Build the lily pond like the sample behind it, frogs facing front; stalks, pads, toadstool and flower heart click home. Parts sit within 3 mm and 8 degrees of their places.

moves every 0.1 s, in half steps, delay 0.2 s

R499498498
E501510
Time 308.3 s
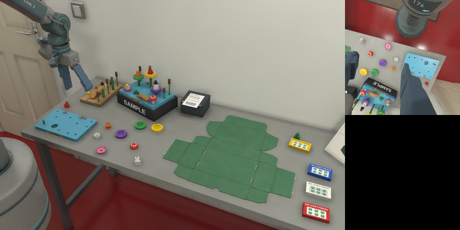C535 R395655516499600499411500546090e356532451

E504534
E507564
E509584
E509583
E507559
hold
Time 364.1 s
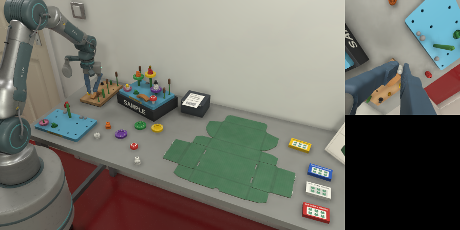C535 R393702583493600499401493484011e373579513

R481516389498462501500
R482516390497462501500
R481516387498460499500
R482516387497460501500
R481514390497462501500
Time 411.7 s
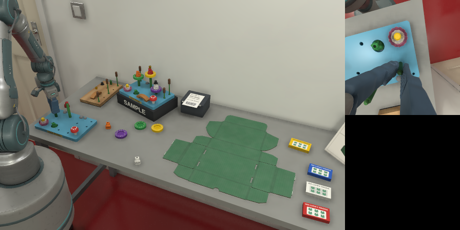C535 R352716565498600502444497583011e353573508

R502498497
hold
R499498497
R499494497
R501482498
R501464498
R503440502500498500500
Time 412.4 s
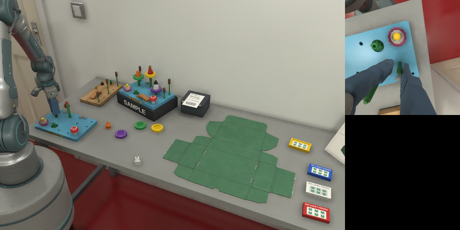C535 R352716565498600502444498583022e353573508

R507426507500496500513
R514436515500494500500
R521456522500492500500
R539480545500486500500
R556494566500480500500
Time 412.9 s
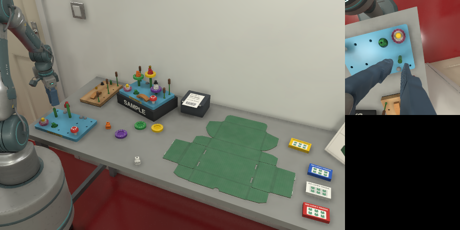C535 R353703567498600502442497582032e354569499

R568506578500474500500
R569508582500472500500
R570510584501472499500
R571510585501472499500
R570510583502472499500
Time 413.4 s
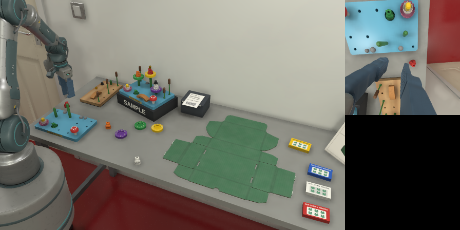C535 R368702586497600501427498568035e362577513

R569508581503474500500
R560506570503478500500
R552506559502482499500
R537504543502486499500
R525502529502490499500
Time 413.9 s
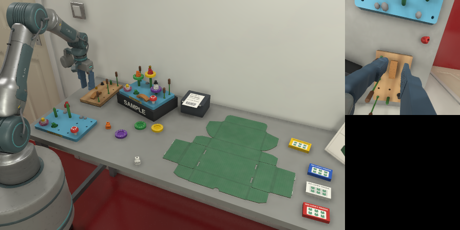C535 R384705605496600501414497551035e369588525

R513498511
hold
hold
R499498498
hold
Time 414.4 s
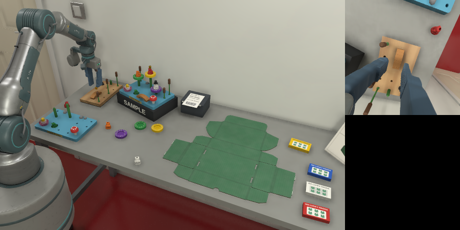C535 R390706612497600501410497544035e372594530

hold
R501518497
R501540497
R498560496
R498562496
R498552496
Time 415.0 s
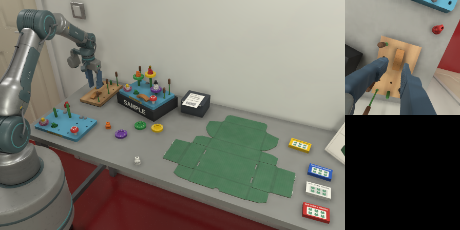C535 R390710612497600501410497544035e372596531

R501534497
R503516496
R504504496
hold
hold
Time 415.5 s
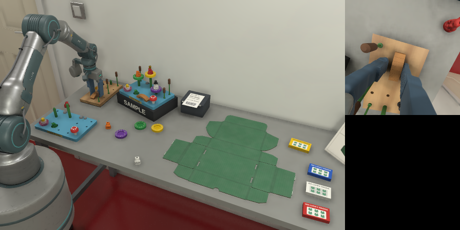C535 R389721611497600501410497544035e373601535

R501496497500498500465
hold
R501496497500500500500
hold
hold
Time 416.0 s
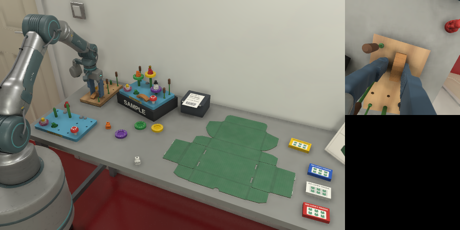C535 R390721611497600501410497544035e373601535

hold
hold
hold
R499494498
R499484498
R499470498
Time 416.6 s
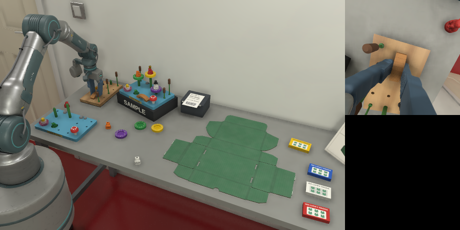C535 R390721611497600501410497544023e373601535

R501456497
R501452497
R501466497
hold
R501498497
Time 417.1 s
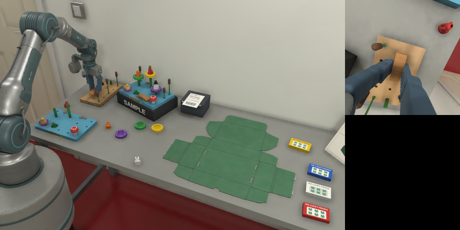C535 R390714611497600501410497544023e373597532

hold
R501494497
R500482496
R497468490500496500500
R493460472500486500500
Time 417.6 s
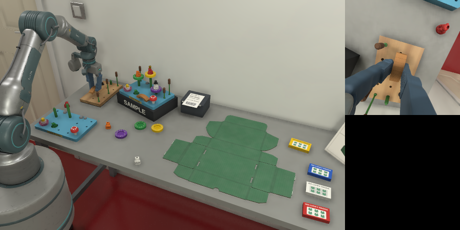C535 R390713611497600501410497544023e373596532

R487462455500476500500
R484470439500468500500
R480478433500462500500
R480484429498460501500
R478486427498460500500
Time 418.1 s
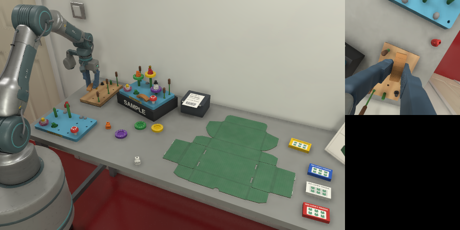C535 R387704602497600501404497527023e370586522

R480486426498460500500
R479484428500460500500
R481484428500460500500
R480486427498460502500
R481486427498460502500
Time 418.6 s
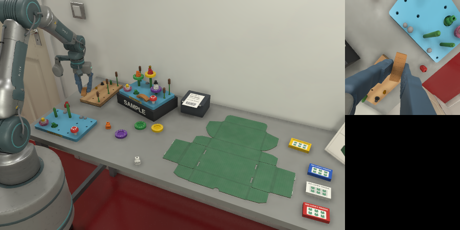C535 R382701586497600500400497495023e367577512

R480486427498462500500
R480486428498462499500
R480486429500460500500
R481488429499460502500
R480492426497460501500
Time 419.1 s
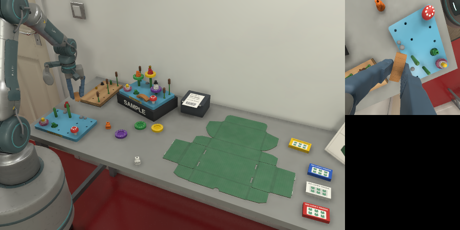C535 R377698568497600498408496461023e364569499

R480496426498460499500
R480500429498460499500
R478514430499462502500
R480532431499462501500
R481548431499462501500
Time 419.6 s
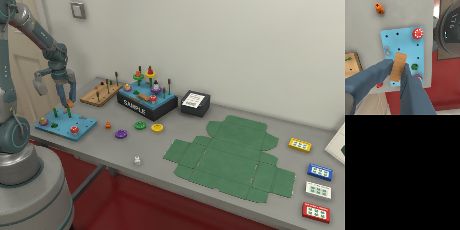C535 R372697550498600497428496431023e360564486

R481552434500464500500
R486554447500472500500
R490550464500482500500
R496544484500490500500
R497534495
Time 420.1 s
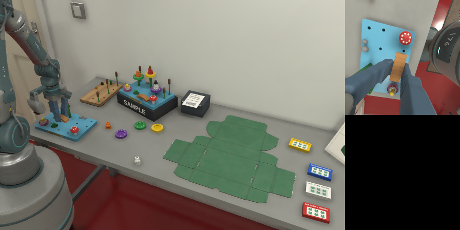C535 R367709533498600496453496412023e359563486

R499518498500500500500
hold
hold
R505506496
R506514495
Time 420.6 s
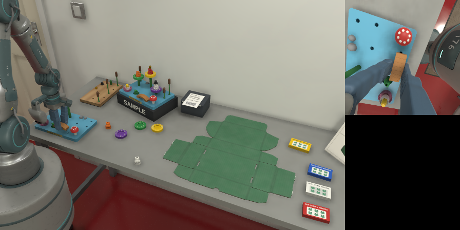C535 R366716532498600496457495410023e360566493

R507518497
R504514498
R501512497
R499510498
hold
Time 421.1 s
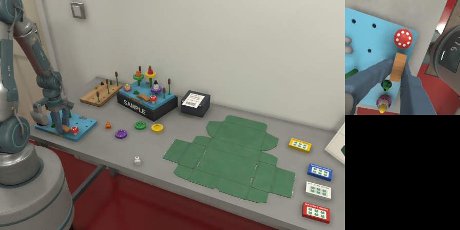C535 R368719531498600496457495410023e362568496

hold
hold
R499500498
R499502498500500500510
hold
R501500497
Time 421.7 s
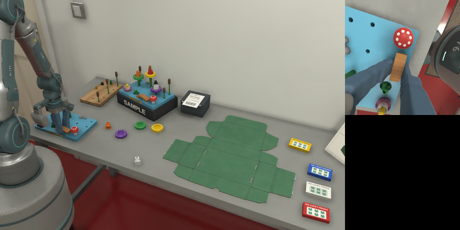C535 R367721531498600496457495410023e362569498

hold
hold
hold
R498494496
R498478496
R503462496
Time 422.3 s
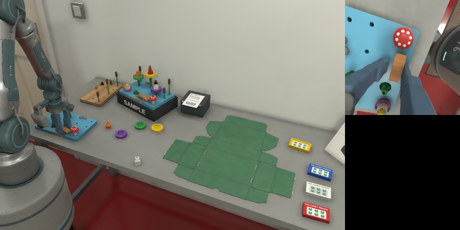C535 R368722531498600495457495410033e362569498

R519448498500502500500
R541444498500504500533
R564452500498504501500
R582468499498506501500
R600482503497508499500
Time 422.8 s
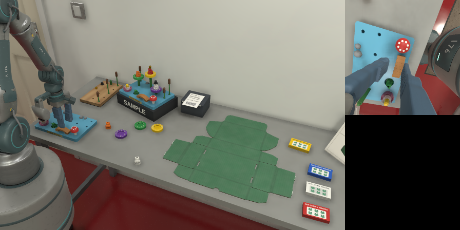C535 R373711531498600496455495411033e362565488

R612488503497508499500
R619490502497508499500
R620490502497508499500
R620492500497510499500
R619492501499510498500
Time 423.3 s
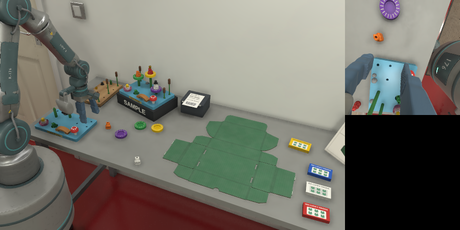C535 R399707532496600494450493414066e372565487

R619490502499508498500
R618490502499508498500
R618490504496508498500
R619492504496510498500
R618490504497510500500
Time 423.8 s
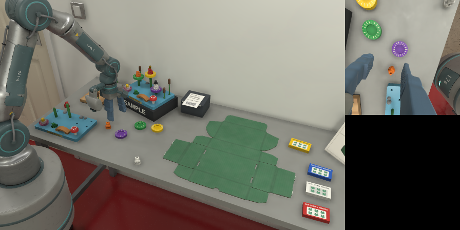C535 R430705533494600493443491418066e386570489

R617490504499508498500
R611494503499508498500
R599500503499508498500
R575520504
R551536502499504498500
